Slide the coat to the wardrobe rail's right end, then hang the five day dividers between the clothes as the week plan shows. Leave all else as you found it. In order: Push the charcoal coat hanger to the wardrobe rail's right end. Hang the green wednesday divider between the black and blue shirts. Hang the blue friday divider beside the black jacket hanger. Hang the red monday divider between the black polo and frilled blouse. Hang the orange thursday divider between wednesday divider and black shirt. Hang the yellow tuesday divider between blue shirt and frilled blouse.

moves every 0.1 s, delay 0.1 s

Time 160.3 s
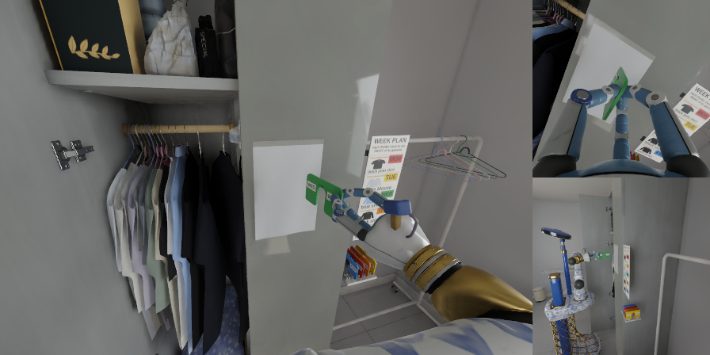C519 R536540332458481589590500543000t500489646i505504645m495504644e484556250 E476519

R455475504504492501500
R455476506504493502500e482515488
R455478506503495502500e481516491
R455480509503496502500e482516492
R456482511503497502500e483516493
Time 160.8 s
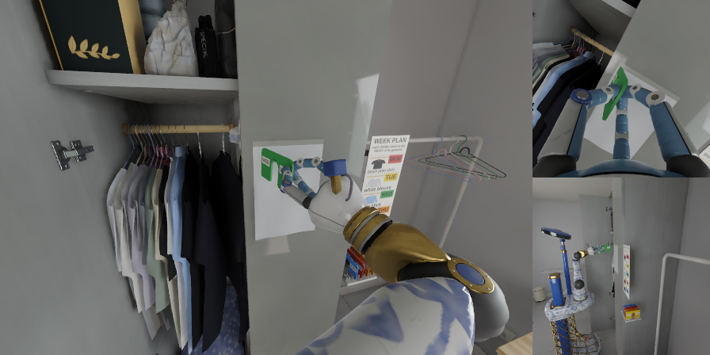C519 R511526335449475582585500553000t500489646i505504645m495504644e475564244 E476519

R457483512503498502500e483517494
R456485514e483517497
R456487516502501501500e483518499
R457489518503502502500e482518501
R457491520502503502500e481519504
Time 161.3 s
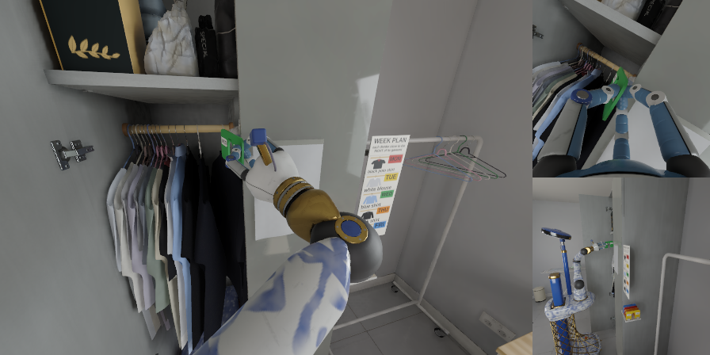C519 R487518343448471580584500554000t500489646i505504645m495504644e465573243 E476519

R457492522502505501500e481520507
R457494524502506501500e481521509
R457496526502507501500e481521512
R458498528502508501500e481521515
R458500530501509501500e481522518
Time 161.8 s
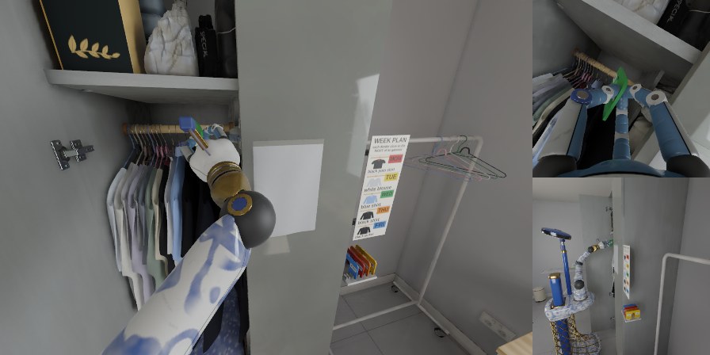C519 R463514356457467584589500546000t500489646i505504645m495504644e455584248 E476519

R459501531501510501500e483521519
R462503531501510501500e486519519
R467504528501510501500
R476503522501508500500
R486502514501506500500
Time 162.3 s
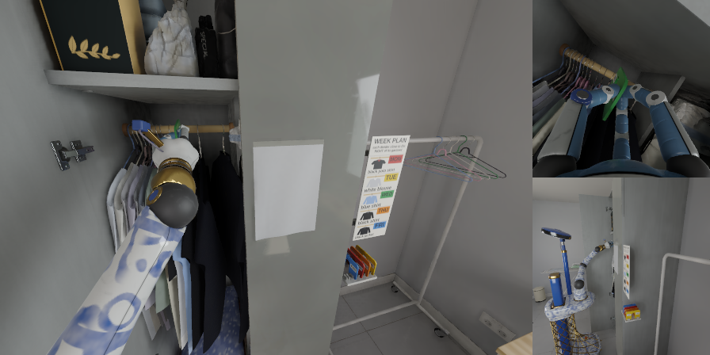C519 R444516372472466590595500530000t500489646i505504645m495504644e449592257 E476519

R495500507
R498500503
hold
hold
R501499500
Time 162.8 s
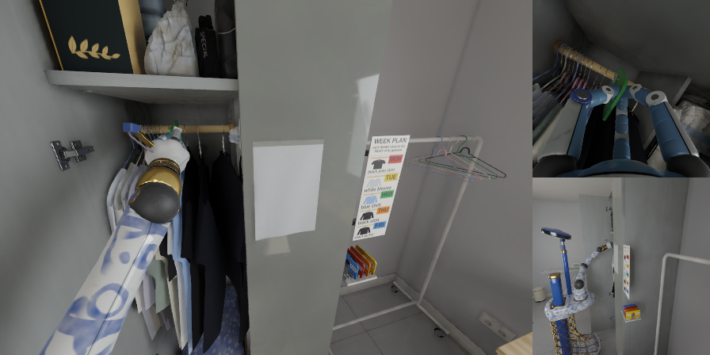C519 R441516375476465591597500526000t500489646i505504645m495504644e449593258 E476519

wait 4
R501499500
hold
hold
hold
R498496502503500500500
R495492506507500501500
R492489514508500502500
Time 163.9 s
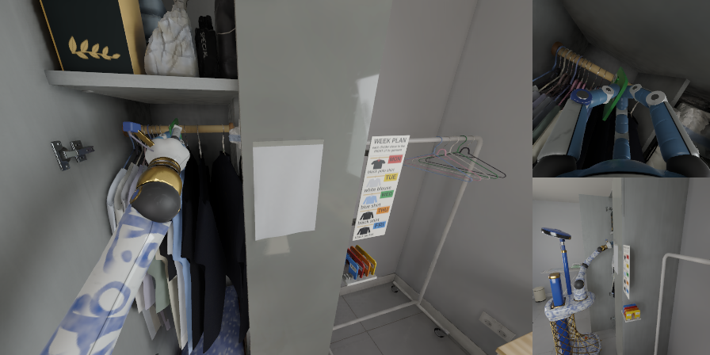C519 R440514376476461589597499526000t500489646i505504645m495504644e448594261 E476519

R490486521508500501500
R490483528506499501500
R491483534e507490537
R492486534e510486534
R492489533e512486530
